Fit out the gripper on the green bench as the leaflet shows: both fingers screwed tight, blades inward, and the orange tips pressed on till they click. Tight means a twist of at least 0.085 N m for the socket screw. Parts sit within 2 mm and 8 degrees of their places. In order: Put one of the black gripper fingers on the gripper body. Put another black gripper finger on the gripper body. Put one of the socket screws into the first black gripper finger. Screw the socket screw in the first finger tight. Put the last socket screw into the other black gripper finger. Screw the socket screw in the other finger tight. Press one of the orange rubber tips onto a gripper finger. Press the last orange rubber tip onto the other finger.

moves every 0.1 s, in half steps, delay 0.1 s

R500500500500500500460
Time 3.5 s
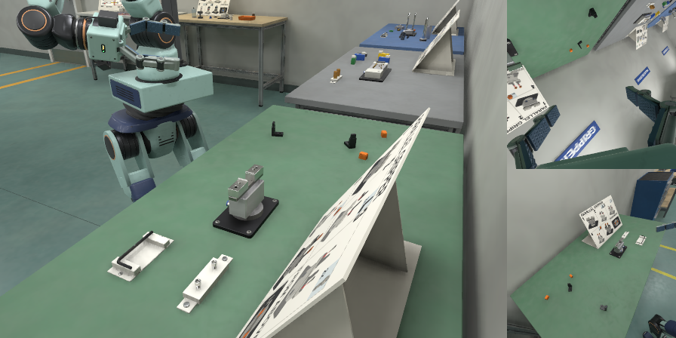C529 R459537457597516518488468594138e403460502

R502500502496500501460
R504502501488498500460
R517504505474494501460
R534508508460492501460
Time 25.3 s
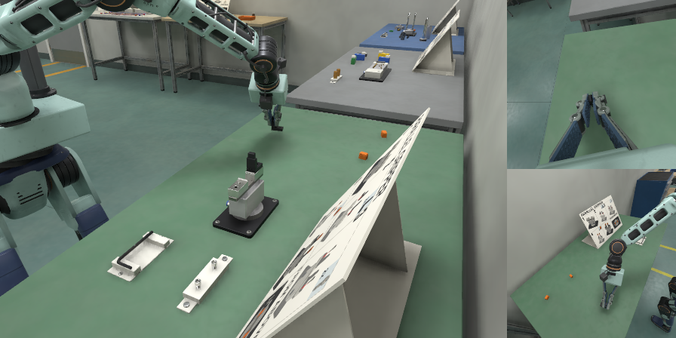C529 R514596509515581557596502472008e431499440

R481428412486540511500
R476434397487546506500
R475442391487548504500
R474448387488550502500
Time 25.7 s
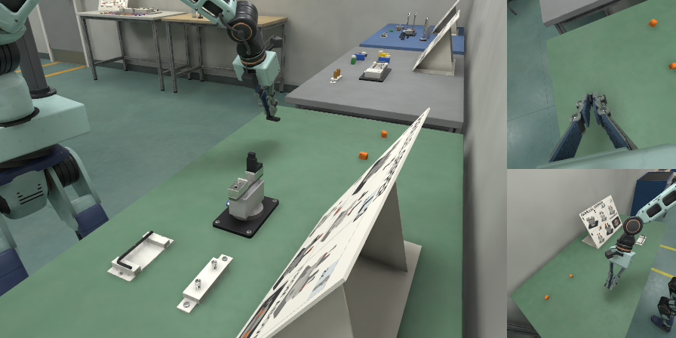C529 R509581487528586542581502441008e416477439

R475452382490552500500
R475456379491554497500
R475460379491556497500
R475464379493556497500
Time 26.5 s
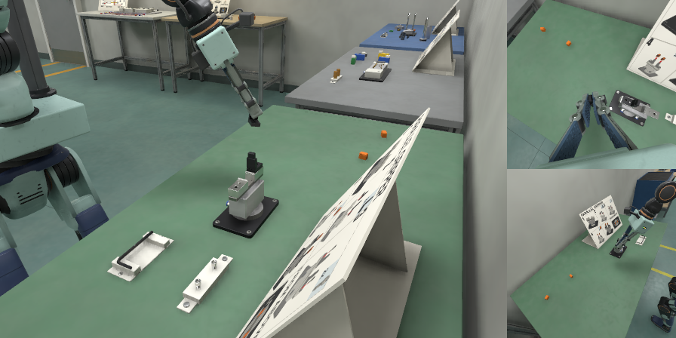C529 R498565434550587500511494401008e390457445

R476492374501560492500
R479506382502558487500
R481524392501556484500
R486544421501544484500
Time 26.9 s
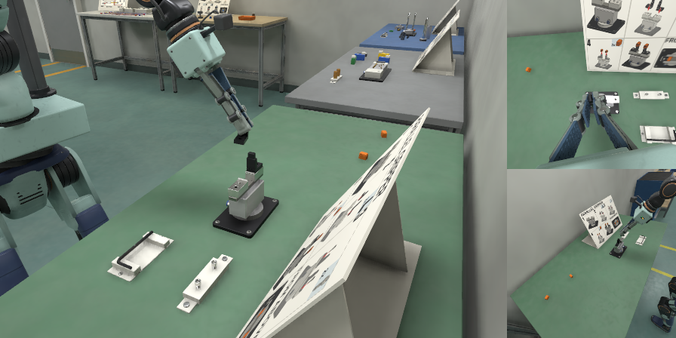C529 R493566408553582480467498406008e389457447

R492554457500528488500
R497550480499514494500
R501536496
R500520502500502500500
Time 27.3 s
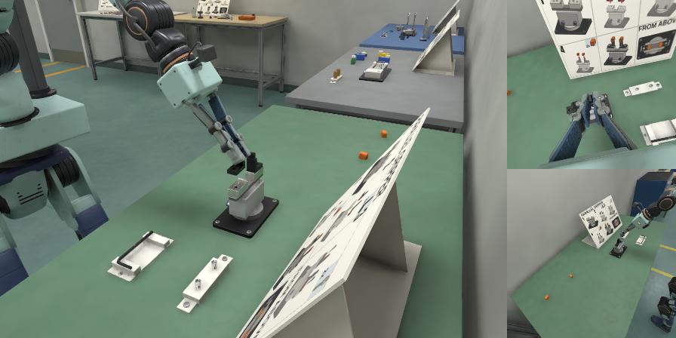C529 R492576402555579472455500411008e396460448

hold
hold
hold
R502510500
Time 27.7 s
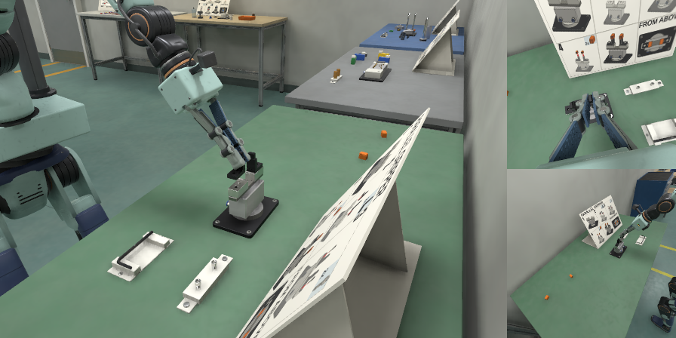C529 R492577402555579472454500411008e396461449

R504520501498498498500
R504522501
R500520502
R500516500
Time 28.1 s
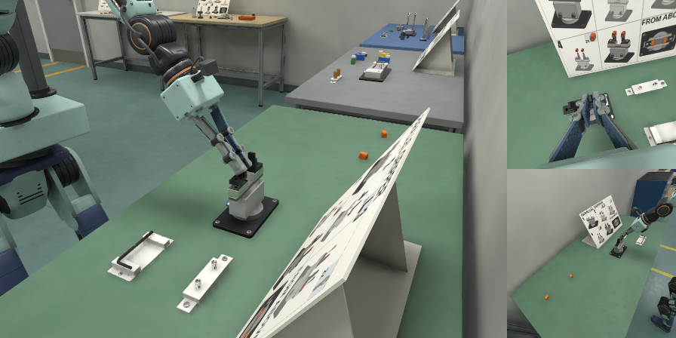C529 R493581402556578472455500411008e399462448

R500512500
R500506500
hold
hold
R500504500500500502516
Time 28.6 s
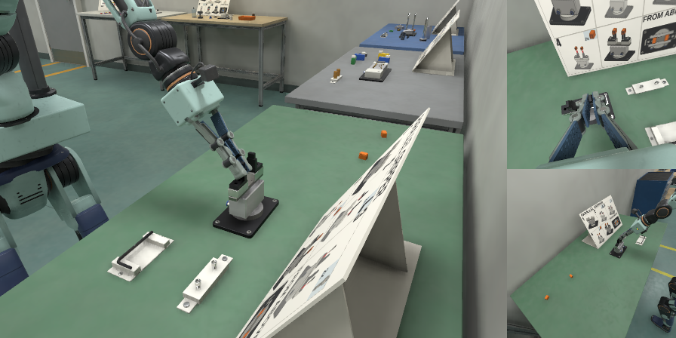C529 R493582402556578472455500411008e400463448

hold
R500504500500500500500
hold
R500500500
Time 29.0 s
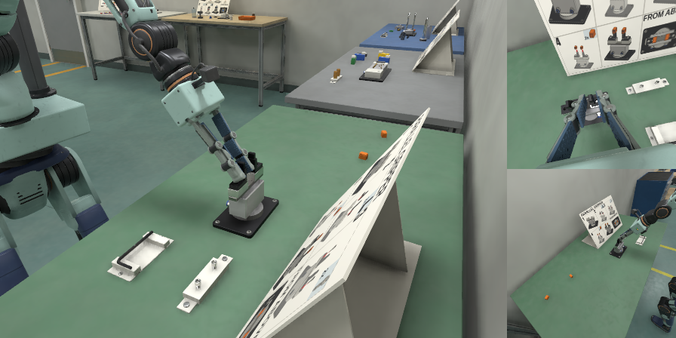C529 R493583402555578472455500411024e400463448

hold
R498494502
R494484503
R489468504
R485456507
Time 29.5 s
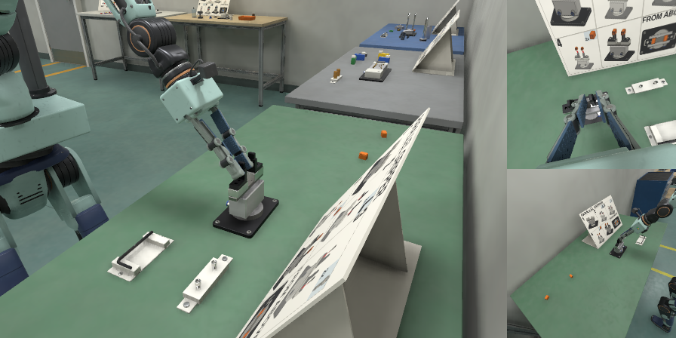C529 R491579403555578472455500411024e397461449

R484456503499494504500
R484460493494486513500
R483468474488474522506
R480478457483460531500e487496462
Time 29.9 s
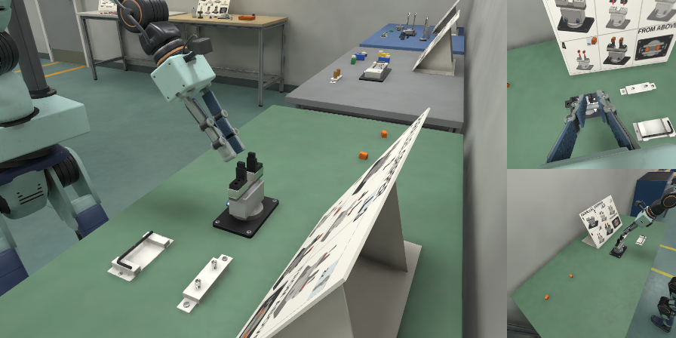C529 R488570401551582474466492406025e390457448

R482494442484450535500e501506447
R485506436484444537500
R489518435486442537500
R491526435488438537500
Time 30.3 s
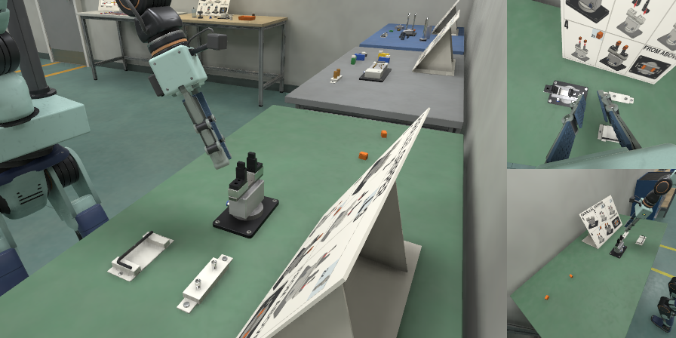C529 R484571388536591481509476403030e393460436

R493534436492438536500
R496542440496438533500
R498550443500436533500
R501558447504436532500
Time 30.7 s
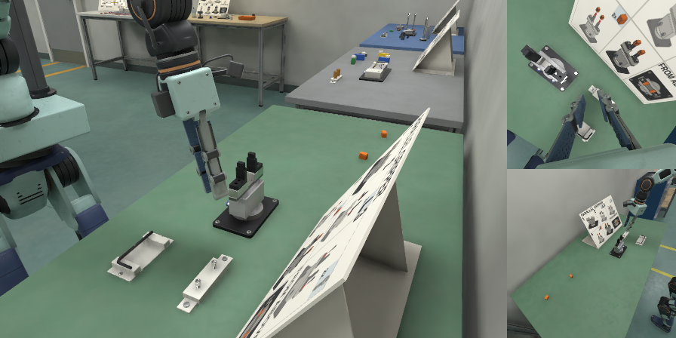C529 R483580375518598491558482421030e402472420

R504562453505440528500
R503564461506446521500
R501554473505458515500
R502540486504474510500
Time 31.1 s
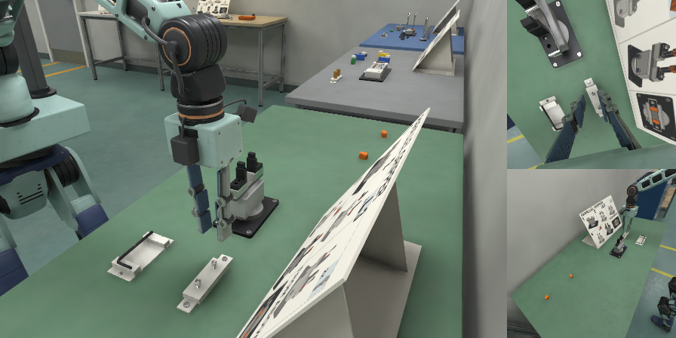C529 R484593366502600499587498450030e412489407

R502522498501488504500
hold
R500502500
hold
